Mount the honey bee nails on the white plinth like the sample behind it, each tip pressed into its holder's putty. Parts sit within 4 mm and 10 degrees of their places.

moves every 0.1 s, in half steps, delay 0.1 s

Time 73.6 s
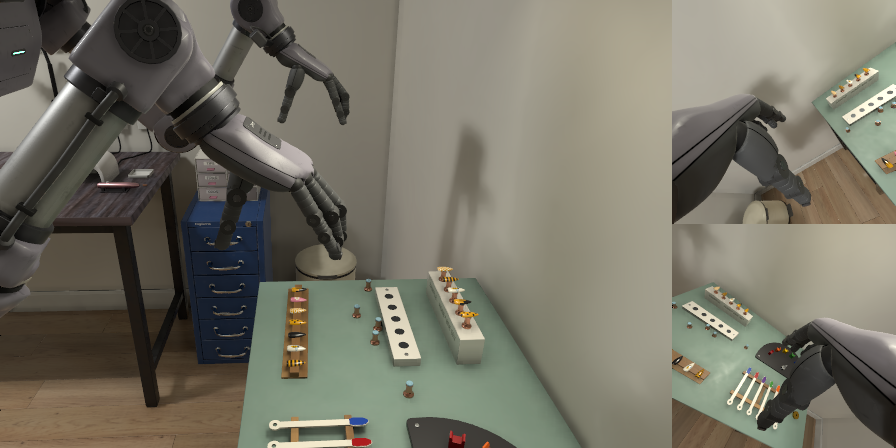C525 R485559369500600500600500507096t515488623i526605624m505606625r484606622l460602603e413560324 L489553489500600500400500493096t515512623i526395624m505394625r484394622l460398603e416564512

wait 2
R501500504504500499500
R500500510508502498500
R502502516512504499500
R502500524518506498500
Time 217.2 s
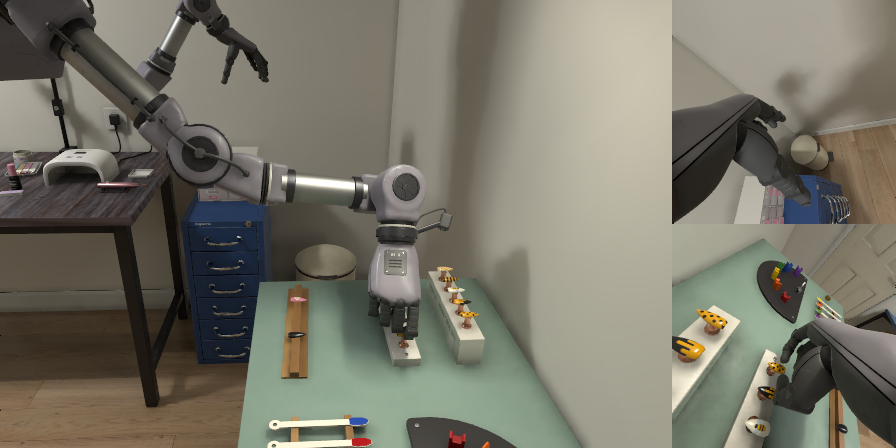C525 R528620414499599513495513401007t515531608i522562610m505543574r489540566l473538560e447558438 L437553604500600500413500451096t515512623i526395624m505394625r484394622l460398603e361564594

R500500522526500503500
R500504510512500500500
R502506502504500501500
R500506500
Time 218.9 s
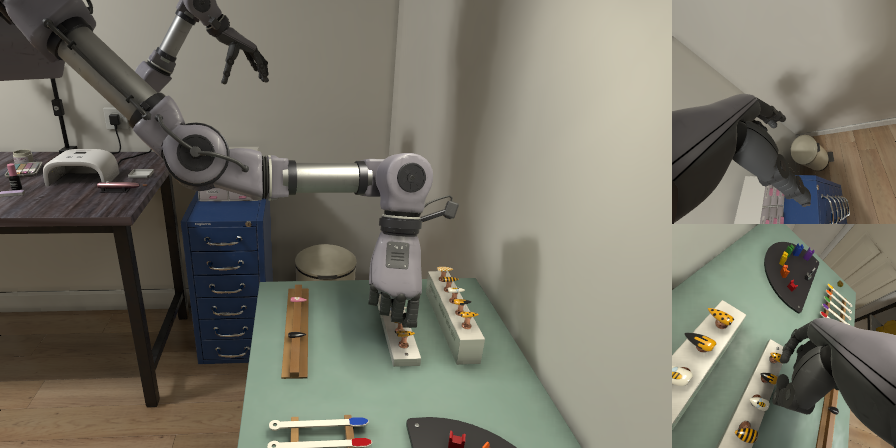C525 R528616418498596528494528404007t515531608i522562610m505543574r489540566l473538560e447557433 L437553604500600500413500451096t515512623i526395624m505394625r484394622l460398603e361564594

R483464503492500480500t500493500i500507500
R466454505489498475500t500490500i501509500
R452450513488498471500t500490500i501510500
R442452523486498469500t500489503i501511503
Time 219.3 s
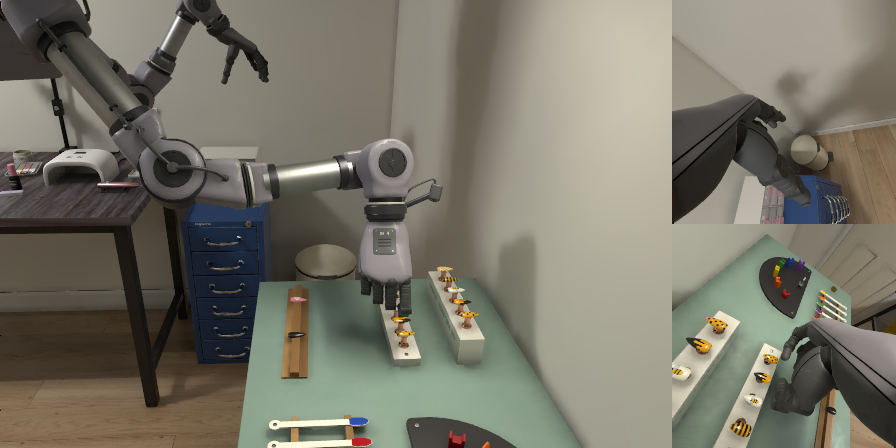C525 R524610418510597523498523403017t515524608i523569610m505543574r489540566l473538560e438563425 L437553604500600500413500451096t515512623i526395624m505394625r484394622l460398603e361564594

R436460532486498469500t500490506i501511507
R435468538488498471500t500489512i500508510
R437474540488498471500t500490513i500509512
R439478539488498469500t500494508
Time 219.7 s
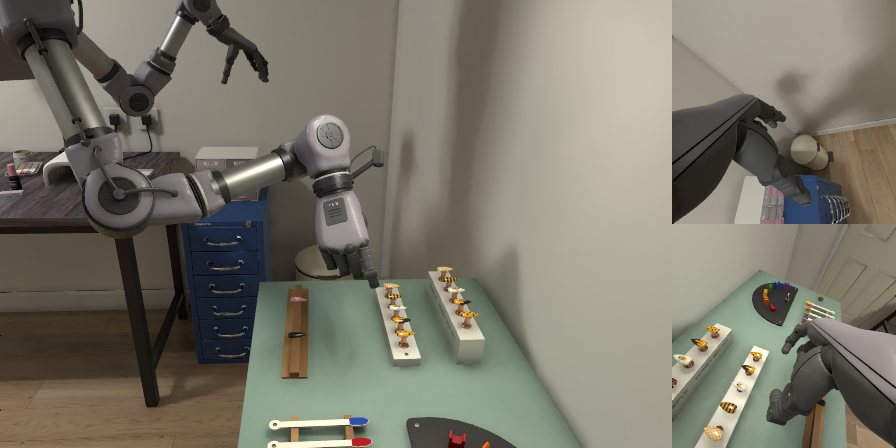C525 R512600424532594513504512401038t515510616i524583618m505543574r489540566l473538560e420570415 L437553604500600500413500451096t515512623i526395624m505394625r484394622l460398603e361564594

R446482536488498469500i500503504
R462488525491498476500
R478494516493500484500t500498500
R488496510496500491500
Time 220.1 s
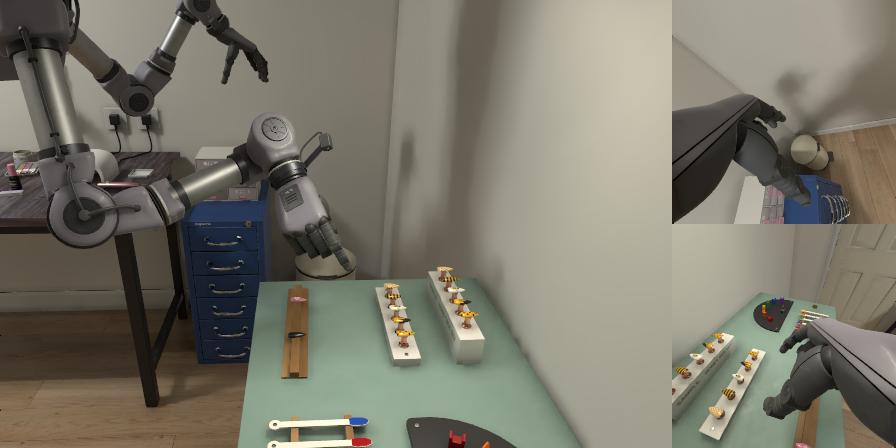C525 R502596431550586506507503400047t515505624i524589626m505543574r489540566l473538560e404577420 L437553604500600500413500451096t515512623i526395624m505394625r484394622l460398603e361564594

R493498507
hold
hold
hold
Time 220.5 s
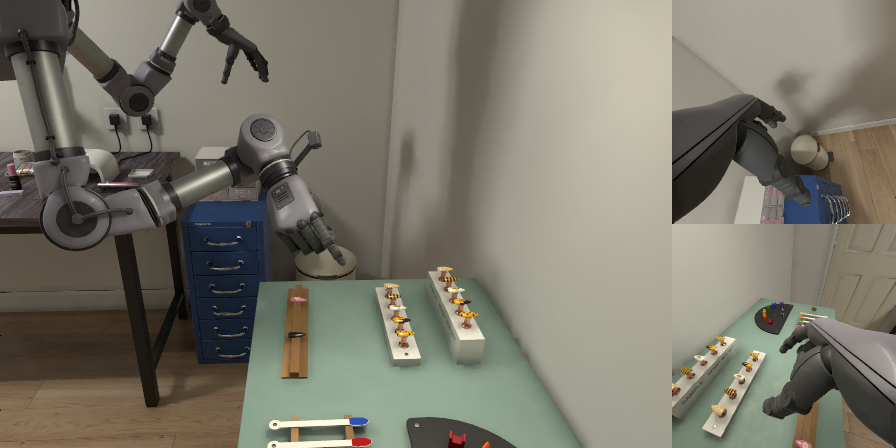C525 R500595432555584504507500400049t515503624i524589626m505543574r489540566l473538560e401579422 L437553604500600500413500451096t515512623i526395624m505394625r484394622l460398603e361564594

hold
hold
hold
hold
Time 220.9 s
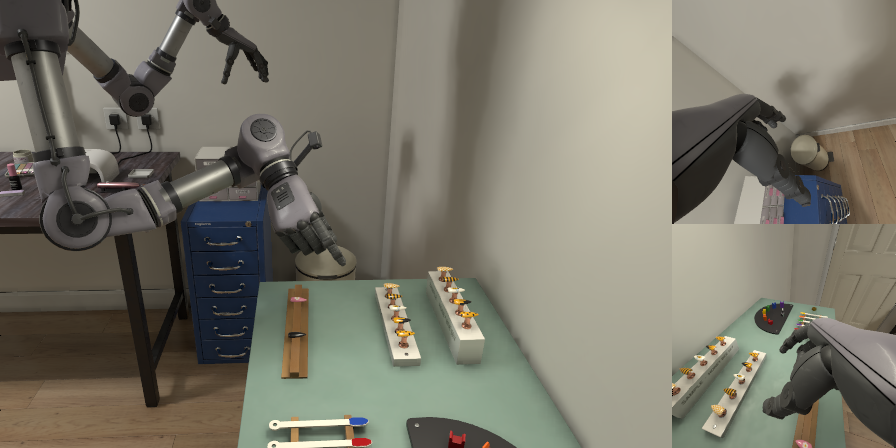C525 R500595433555584504507500400049t515503624i524589626m505543574r489540566l473538560e401579422 L437553604500600500413500451096t515512623i526395624m505394625r484394622l460398603e361564594

hold
hold
hold
hold
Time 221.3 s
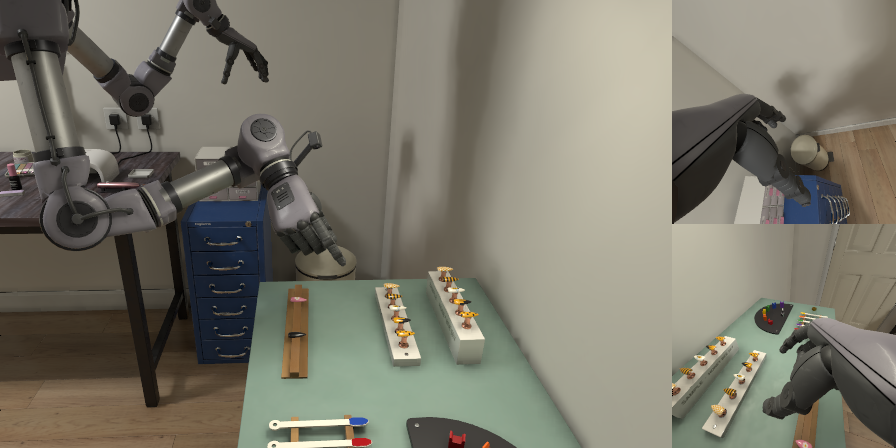C525 R500595433555584504507500400049t515503624i524589626m505543574r489540566l473538560e401579422 L437553604500600500413500451096t515512623i526395624m505394625r484394622l460398603e361564594

done
